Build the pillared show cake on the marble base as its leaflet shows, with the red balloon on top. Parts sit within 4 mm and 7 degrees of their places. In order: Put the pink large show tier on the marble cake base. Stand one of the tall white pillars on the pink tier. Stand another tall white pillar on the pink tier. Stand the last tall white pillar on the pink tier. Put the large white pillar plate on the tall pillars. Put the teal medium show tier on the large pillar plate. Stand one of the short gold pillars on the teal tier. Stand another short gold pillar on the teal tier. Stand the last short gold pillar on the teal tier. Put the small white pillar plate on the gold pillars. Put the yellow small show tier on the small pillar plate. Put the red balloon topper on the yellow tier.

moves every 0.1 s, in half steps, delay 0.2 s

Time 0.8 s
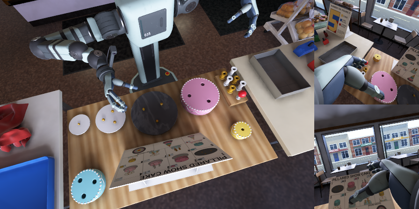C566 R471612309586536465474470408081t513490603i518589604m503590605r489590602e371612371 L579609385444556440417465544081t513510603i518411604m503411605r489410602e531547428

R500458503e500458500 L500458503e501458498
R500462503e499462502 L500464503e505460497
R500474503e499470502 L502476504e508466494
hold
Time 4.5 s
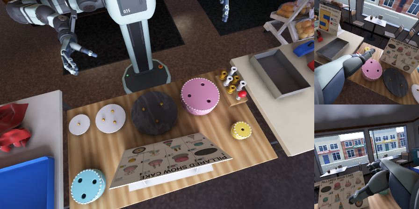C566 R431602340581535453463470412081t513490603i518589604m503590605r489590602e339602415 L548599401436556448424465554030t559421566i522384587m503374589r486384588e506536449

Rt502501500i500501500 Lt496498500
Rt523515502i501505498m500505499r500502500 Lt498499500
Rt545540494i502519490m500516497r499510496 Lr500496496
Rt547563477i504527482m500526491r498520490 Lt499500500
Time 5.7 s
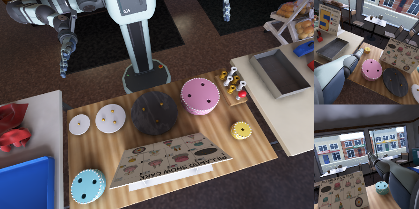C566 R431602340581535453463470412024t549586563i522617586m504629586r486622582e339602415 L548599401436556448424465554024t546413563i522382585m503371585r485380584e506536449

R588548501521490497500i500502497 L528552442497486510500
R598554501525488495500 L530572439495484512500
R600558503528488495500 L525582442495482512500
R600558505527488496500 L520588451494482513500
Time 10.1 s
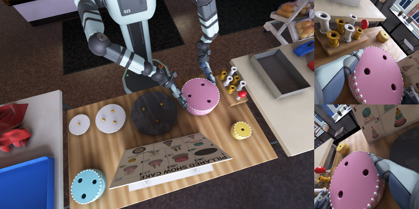C566 R536681350593531520499556417028t546587563i523624577m503632582r485625578e433614374 L553679361452532418421444525030t546413563i522375575m503367580r485374577e539586407

Ri500496504r499496505 Li501505507m501506508
R515492520i500495505m500495506r500495506 L486492491i500506509m501508510r500506508
R516474521i500495505r500495506 L483474489i500508510m501509511r500507509
R515452523i500494505m501494506r500494506 L479452488i500510512m501509511r501508509
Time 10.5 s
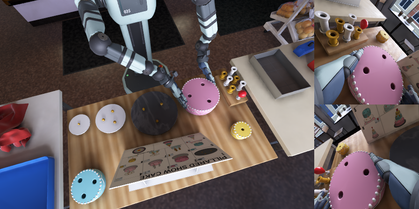C566 R536681350593532520499555417028t546587563i523624577m503632582r485624579e433614374 L553679361452532418421445525031t546413563i523374574m504366579r485374576e538586407

R505436519502494494500m501494507 L466438482i501511512m502509511r501509510
R486438517502496494500 L450440479496510505500i501510511m502510511r502509510e463458503
R457448508504502493500i501491508m502491510r501494507 L423452467495518506500i501509510m502511511e456470497
R431462502504508493500i502492509m502490511 L401464456495526506500i501511512m502511511e450484492
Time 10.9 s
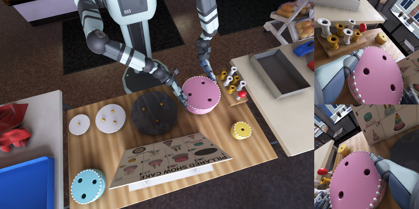C566 R535674350593533518497555417029t546587563i522624575m502633580r484625577e430607372 L551671361453533418420444524028t546413563i522377577m503368582r484376578e533577409

R418470499504512493500i502492510m502489512r502493509e421482486 L385472450495528506500m501510511r502509509
R413472498504512493500i502492510m502489513r502492509e415490489 L378476450495530506500i501510511m501509510r502509510
R413480498504512493500i502491511m503488513r502492510 L376484451495530506500i500511512m501510510e461494496
R414486496502514491500i502490512m502487514r502491510 L375490450495532506500i500512512m501511512e476500498
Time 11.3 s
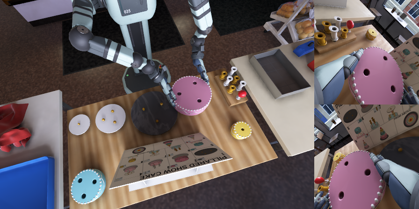C566 R517668346594533506486555418029t546587563i522624575m503633580r484626577e413601369 L535665355443533425424444533027t546413563i523378579m504369583r485377580e521572408

R417494496502512491500i501488513m502488513r502491511 L375498450496532507500i500511512r502510510e488506495
R421498494502512491500r502490512 L375504450496532507500m501512512r502510510e495516491
R423504493502512491500i501488513m502488513r502489512 L374510451496532507500r502511511e506526487
R428506492502510491500m502487513r502487513 L377512454497530510500i500511511e501534483
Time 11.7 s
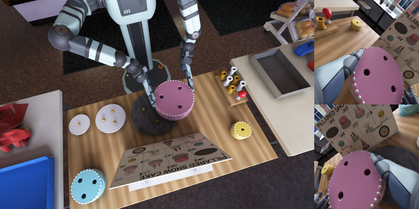C566 R494668341594533491473555421028t546587563i523624576m503632581r485625578e395600370 L514665347432534435430445545027t546413563i523378579m504370584r485377580e516571408

R450504497502506491500i501487513m502487514r502487513 L395508464497526510500i500512511e503534484
R475498502501502490500i501488513m502486514 L414504475497522510500e509530486
R502492507i501488513m502486514r502487512 L441500487m501512512e513524490
Ri501487513m502485514r502487512 Li500513511
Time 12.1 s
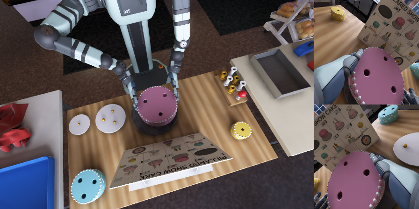C566 R475671336592534478462555426027t546587563i523623578m504631583r485623580e384602373 L497668339424534444436445554026t546413563i523379580m504370585r485378581e516574406

R531488513i501488512m502485514r502487512 Lr502511511
Ri501488512 Li500513512
Ri501488512
R532488511 L466496497i500513512r502512511
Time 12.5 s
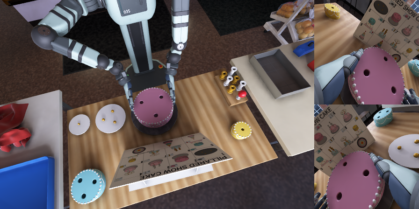C566 R473672336591534476460555426026t546587563i523622580m504629585r485622582e383602374 L495669338424534445436446555026t546413563i523379580m504370585r485378581e517575406

R532496509505488494500i500487512m502485513r502488512 L465506494501510514500
R532504506508488496500 L467516493504510517500
R532510506i500487512m502486513 L467520493
R534512510m501486513r502489510 L465518494r502512511
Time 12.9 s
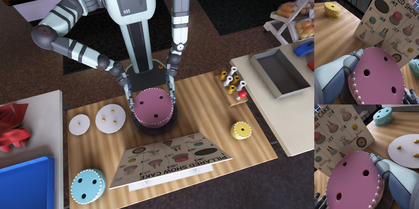C566 R473673335590536477459555427025t546587563i523621581m504629586r485621582e383602373 L495670338424535446437444553026t546413563i523379580m504370585r485378581e517576406

R532506514 L466512497i499513513m501513511
R532496514 L464504499
R532490514m502487512 Lm501513512
Lm501514512r502512511
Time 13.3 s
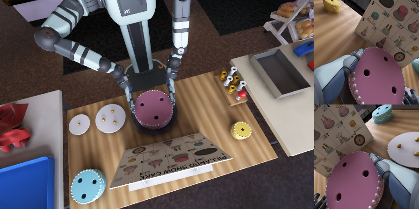C566 R473677335590537477459556428024t546587563i523620581m504628586r485621583e385603373 L495675337423534446437443553025t546413563i523379581m504371585r485378582e518580404

Rr502490509 Lm501513512
Rm501487512 Lm501514512
R528490510503490490500i499488511 L469494497m501513512
R510494503502494494500 L486496498499506507500
R493498496498498499500m501487511 L504496498499502502500
R478496495m501488510r501492507 L519496503499502502500i499512510r502510509
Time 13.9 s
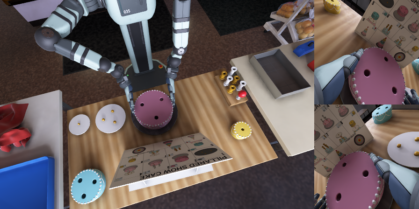C566 R472677334590538477458556428023t546587563i523619583m504627588r485619585e385603373 L496675337424535446437443552023t546413563i523381583m504373588r485380584e519580404

R471488497i499491508m501493505r501494505 L528488508i500508506
R474468499i500496503m501498502r500501499 L526464509i500504503m501506505r502501501
R479448500501498498500i500504497m500507495r499506494 L526440509i500496497m500494495r499493494
R479422500501498498500i500509492m499511491r499508493 L547426513500502497500i501490491m499490492r498490491e514444530
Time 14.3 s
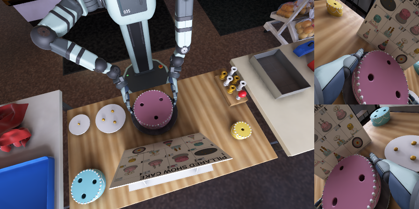C566 R467676333590537477459555428013t546587563i522608593m505616597r486611592e381603374 L500673338424535446437443553013t546413563i522391592m505384597r487390592e521579405

R470410501500496497500i500509492m499509491r499507494 L571428518501504493500i501490490m499491492
R462410502501486493500i500507493m499505494r500504496 L594452522500506484500m499493493r499495495
R457422501502478491500m500500499r500502498 L604480525500506479500i500497497
R466444500502480491500i500502497m500499500 L596494523501506477500
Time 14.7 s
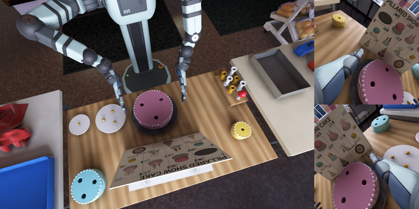C566 R461658333592535481463557426023t547587563i522618584m504627589r485621583e369593382 L514659341424539447435447554023t546413563i523381583m504374588r485379583e527567412

R477464502502488494500m500503496 L578498516500506482500
R490484502 L546500510501504490500
R496494502500498500500 L520500507
hold
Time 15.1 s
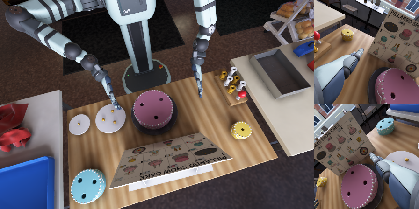C566 R456650333595531491473559424023t546587563i522620581m504626590r485622582e360592388 L530659344428549450431456557025t546413563i523380582m503371586r485378582e533566415

hold
Rm500499500
Rm500503497
R503498503
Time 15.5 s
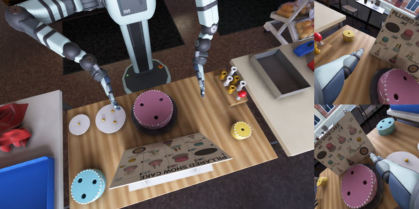C566 R455650333595531491474559424023t546587563i522620581m504626589r485622582e360592388 L531659344428549450431456557025t546413563i523380582m503371586r485378582e533566415

hold
Rm500500499
Rm500500499 L503498503
Rm500500499
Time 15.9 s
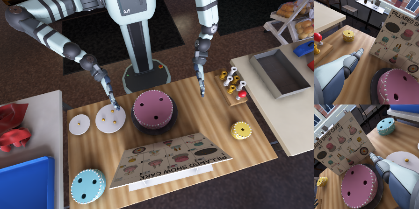C566 R456650333595531491474559424024t546587563i522620581m504628588r485622582e360592388 L531659344428549450431456557025t546413563i523380582m503371586r485378582e533566415

Rm500503496
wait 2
Rm500499500 Lt504502501i499501502m500502502
Rm500502497 Lt517518511i496509509m499518513r500510509
Rm500503496 Lt518542526i493519516m500562517r502547519
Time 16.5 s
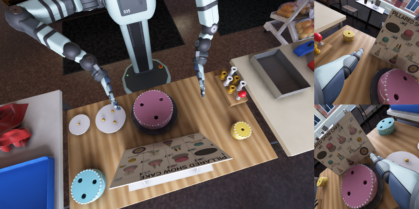C566 R456650333595531491474559424023t546587563i522620581m504626589r485622582e360592388 L531658344428549450431456557025t546413563i523380582m503371586r485378582e533566415

Lt497565537i492525518m501584487r505579499
Lt459576531i494517511m502565463r506572464
Lt451559516i497514507m501529464r505538457
Lm501506484
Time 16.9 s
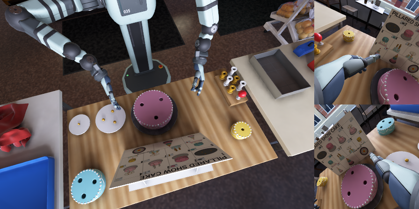C566 R456650333595531491474559424023t546587563i522620581m504626590r485622582e360592388 L531658344428549450431456557034t550477602i514403601m504457581r490458583e533566415

Lt485514497m501502494
Lt494501499m500500496r500500497
L518500507500500494500t497495500i500503501
L547504513499502489500t498491501i500507502m500500499
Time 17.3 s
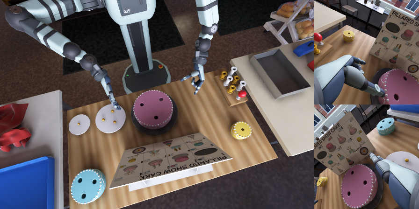C566 R456650333595531491474559424023t546587563i522620581m504626589r485622582e360592388 L531658344428549450431456557059t515509604i513411604m505464563r492467557e533566415

L578506519500504484500t499490500i500509501e527514502
L601508522501506480500t500489500i500510500
L612508526501508477500t500489500i500510500
L616508527499508476500t500489500i500510500
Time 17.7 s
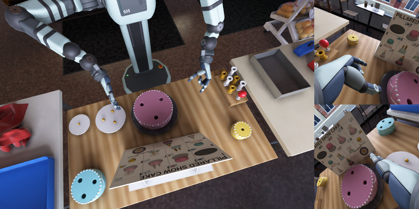C566 R456650333595531491474559424023t546587563i522620581m504626589r485622582e360592388 L545660347433556452428463558041t513496604i513422605m505463562r492466556e538568416

L613508527499506476500t500494500i500510500
L612508526501506474500t500496500i500510500
L610510527501506474500i500504500
L612508526499506476500t500498500i500503500
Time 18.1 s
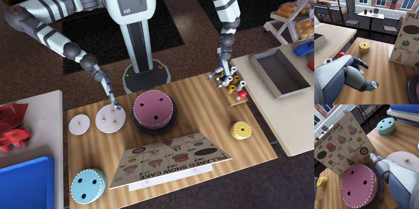C566 R456650333595531491473559424023t546587563i522620581m504626589r485622582e360592388 L569662352441568455425476562026t513487604i513434605m505463562r492466556e548573419

L613508527499506476500t500500499i500502500e544544513
L613508527499506476500t500495499i500507499m500500499r500500499
L607508525501506477500t500499500i500501500m500499500
L603508524501506477500t500498501i500502500m500499500
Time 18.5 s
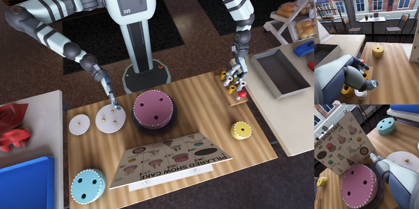C566 R456650333595531491473559424023t546587563i522620581m504626589r485622582e360592388 L590664356451576458425488566023t513486604i513438605m505464562r492466556e556578421

L580506520500504482500t500500501i500497500m500500501
L549502513499502489500r500500501
L520500507500500494500
L505498504
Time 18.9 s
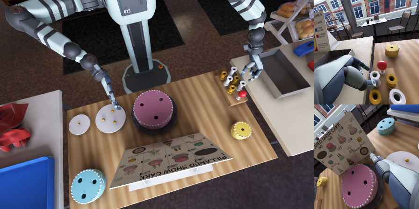C566 R456650333595531491473559424023t546587563i522620581m504626589r485622582e360592388 L611666360460582460427499569020t513483605i513438605m505463563r492466555e566589427

hold
hold
L499498502
hold
L497504500
